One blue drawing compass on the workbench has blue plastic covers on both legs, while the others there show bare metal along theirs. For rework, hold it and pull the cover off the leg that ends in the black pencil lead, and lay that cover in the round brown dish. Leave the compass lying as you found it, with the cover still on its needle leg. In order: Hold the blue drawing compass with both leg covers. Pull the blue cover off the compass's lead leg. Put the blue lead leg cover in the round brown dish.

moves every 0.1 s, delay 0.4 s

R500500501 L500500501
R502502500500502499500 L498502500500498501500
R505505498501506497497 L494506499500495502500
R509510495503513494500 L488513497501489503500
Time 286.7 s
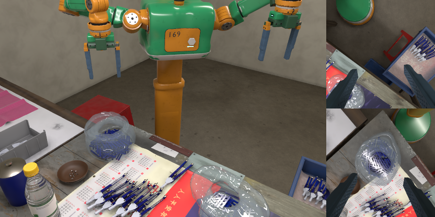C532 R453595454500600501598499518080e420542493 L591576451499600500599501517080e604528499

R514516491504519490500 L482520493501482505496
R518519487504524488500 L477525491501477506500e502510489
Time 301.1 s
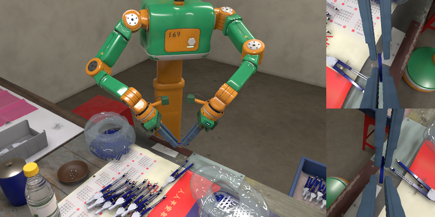C532 R516649433565576495493500400012e443596473 L520648431449586504507500600005e579575466

hold
hold
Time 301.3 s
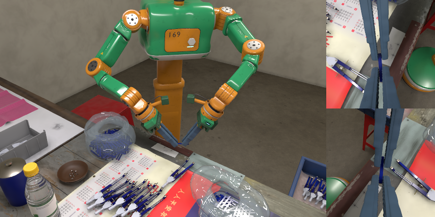C532 R516649432565576495492500400006e443596473 L520648431449586504508500600005e579575466

R500500502500500500504 L500499501500500500520
hold
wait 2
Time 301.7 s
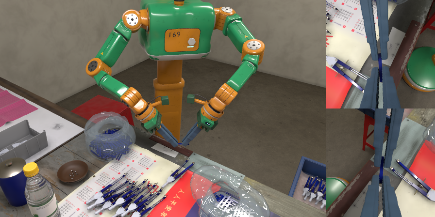C532 R516649432565576495492500400005e443596473 L520648431449586504507500600005e579575466

R501499500 L502498502
L505493502
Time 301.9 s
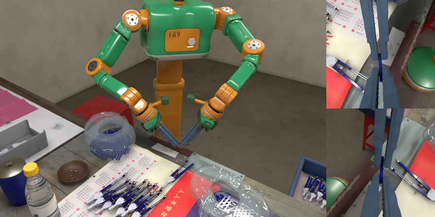C532 R516649433565575495492501400005e443596473 L520648431449586504507500600016e578575466

R496496498500502500500 L509486501
R489490492500505500500 L513477501
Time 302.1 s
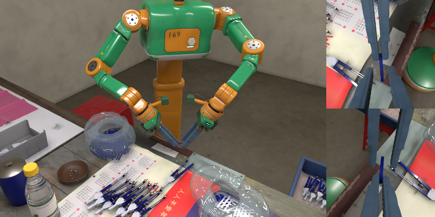C532 R516649433565575496492501400006e443596473 L520648431450586504507500600025e578575466

R478486483500509500500 L516471503
R465483473499513500500 L516469507
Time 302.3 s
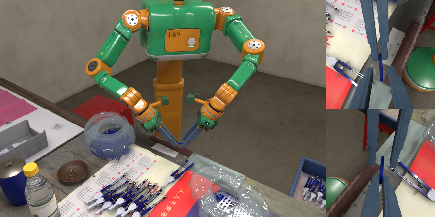C532 R516649432565575496493501400006e443596473 L520647431449586504507500600025e579575466

R455484468499517501500 L513471509
R449486467500520501500 L510474511
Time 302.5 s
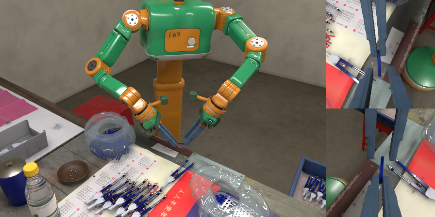C532 R515648432565575494490501400006e442596473 L523643431450586504507500600025e581573467

R445490469500521500500 L508479510
R440494475499522500500 L505487507
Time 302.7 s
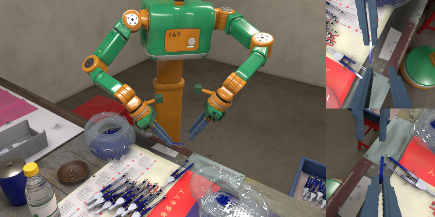C532 R509645427565575490483501401006e440594473 L526637431449586504507500600025e585569467

R437497481499523501500 L502494504
R435499486499523501500
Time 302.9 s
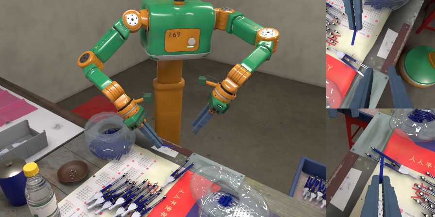C532 R499641420563576482471501404006e436590474 L529631433449586503507500600025e589566469

R436503491499523501500
R437510497500522501500 L501500502
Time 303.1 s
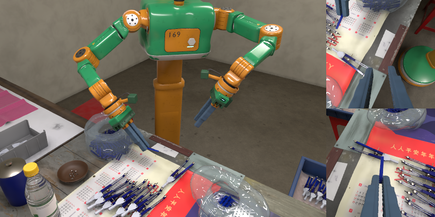C532 R487639414560575473457502410006e432587476 L530627434449586503507500600025e592563470

R439517503500521501500
R441523508500519501500e497503515
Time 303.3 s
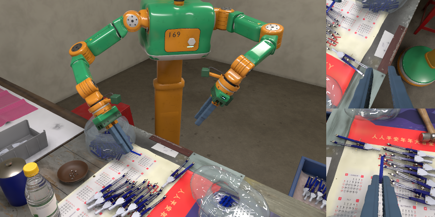C532 R477639411556575465446501416006e428583479 L530626435449586504507500600025e593562471

R446526511500517502500e501510514
R454526512500515502500
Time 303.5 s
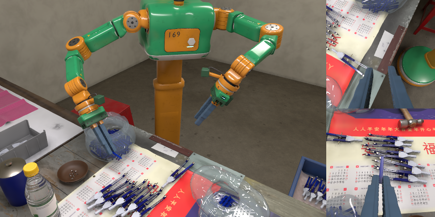C532 R460640408548575454430501428006e425580483 L530626435449586504508500600025e593562471

R466522510500511502500
R480516507501507501500
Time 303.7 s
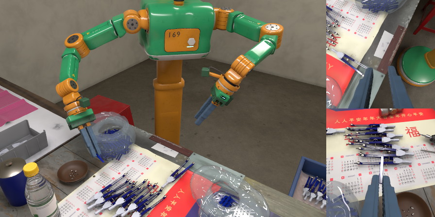C532 R448644409541575448421502439006e423578486 L530626435449586504508500600025e593562471

R491510505501504501500
R497505503
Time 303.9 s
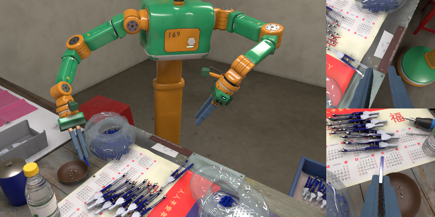C532 R437649411535575444414501448006e423580489 L530626435449586504508500600025e593562471

hold
hold
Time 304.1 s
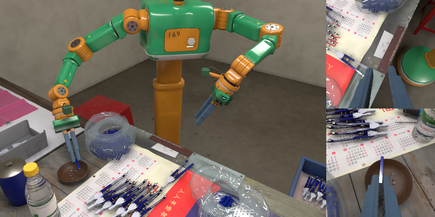C532 R431653413531575441411501454006e424583491 L530626435449586504508500600025e593562471

hold
R500500501
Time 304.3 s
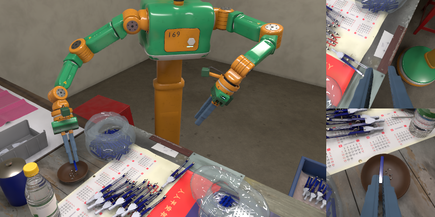C532 R429655413529576441410501456006e425584491 L530626435449586504508499600025e593562471

R499502500
R498504500
R498504500
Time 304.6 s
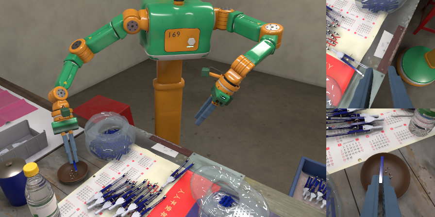C532 R429655413529576442410500457006e425584491 L530626435449586504508499600025e593562471

R498504499
R498504499
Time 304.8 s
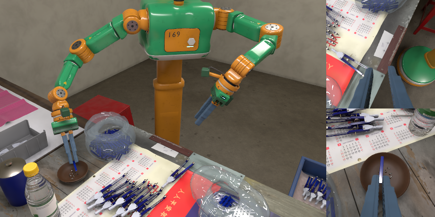C532 R429656413529576442410501456006e425584490 L530626435449586504508500600025e593562471

R498504499
R499504500
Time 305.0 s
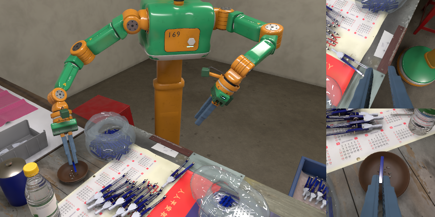C532 R428657413529576442410501456006e426586490 L530626435449586504508500600025e593562471

R500505501
R500505502
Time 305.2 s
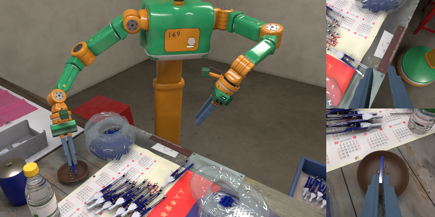C532 R428658412529576442410501456006e427587489 L530626435449586504508500600025e593562471

R501505502
R501504501
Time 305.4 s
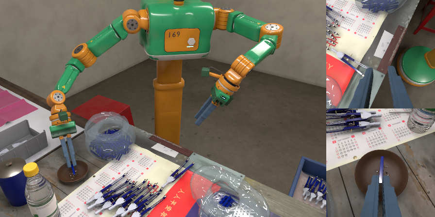C532 R427659412529576442410501456006e428588488 L530626435449586504508500600025e593562471

R501504501
R501504501
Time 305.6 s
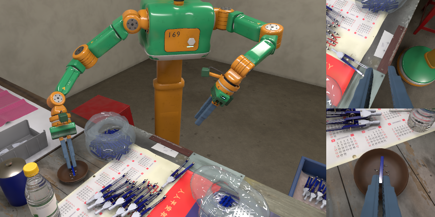C532 R427660412529576442410501456006e428588487 L530626435449586504508500600025e593562471

R501505501
R501499501
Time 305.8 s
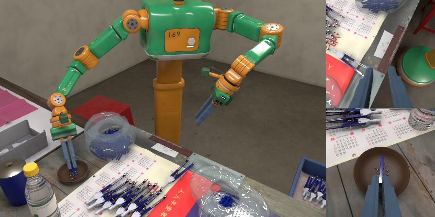C532 R427661412529576442410501456006e429589487 L530626435449586504508500600025e593562471

hold
hold
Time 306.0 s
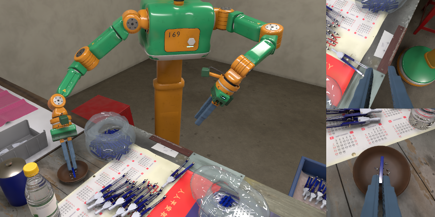C532 R427662412529576442410501456006e430590486 L530626435449586504508500600025e593562471

hold
hold
